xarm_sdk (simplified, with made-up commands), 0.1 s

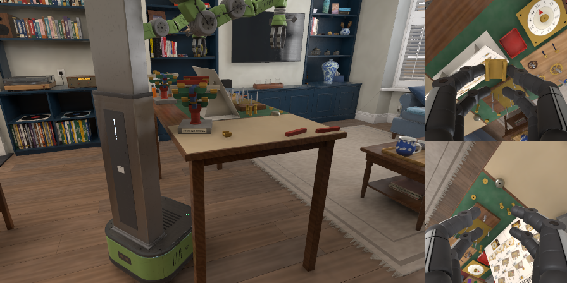R 570 -460 1199, 0 0 -100, -100 -6 0, 43, tips 18 -30 147, 18 29 147, -18 29 147, -18 -29 147. L 555 49 1160, 0 0 -100, 97 23 0, 26, tips 18 20 147, 18 -22 147, -18 -16 145, -18 17 145. Base. Camera -842 -957 1158, 79 52 -33, 54 -84 -1
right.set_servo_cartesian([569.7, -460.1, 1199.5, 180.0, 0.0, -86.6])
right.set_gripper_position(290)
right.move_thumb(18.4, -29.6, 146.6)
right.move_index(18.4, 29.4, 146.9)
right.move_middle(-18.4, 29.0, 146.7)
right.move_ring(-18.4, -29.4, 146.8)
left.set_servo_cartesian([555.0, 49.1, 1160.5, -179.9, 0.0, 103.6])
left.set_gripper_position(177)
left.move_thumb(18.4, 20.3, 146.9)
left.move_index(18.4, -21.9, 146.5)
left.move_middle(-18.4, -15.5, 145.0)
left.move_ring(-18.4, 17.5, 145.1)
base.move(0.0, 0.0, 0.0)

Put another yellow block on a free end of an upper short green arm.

right.set_servo_cartesian([568.8, -460.1, 1199.9, 180.1, 0.0, -86.6])
right.move_thumb(18.4, -29.3, 146.6)
right.move_index(18.4, 29.2, 146.9)
right.move_middle(-18.4, 28.8, 146.6)
right.move_ring(-18.4, -28.9, 147.1)
left.set_servo_cartesian([554.1, 49.1, 1160.9, -180.0, -0.1, 103.6])
left.set_gripper_position(76)
left.move_thumb(18.4, 14.8, 144.9)
left.move_index(18.4, -14.9, 144.5)
left.move_middle(-18.4, -14.5, 145.0)
left.move_ring(-18.4, 16.9, 145.3)
base.move(21.2, 6.2, 2.6)
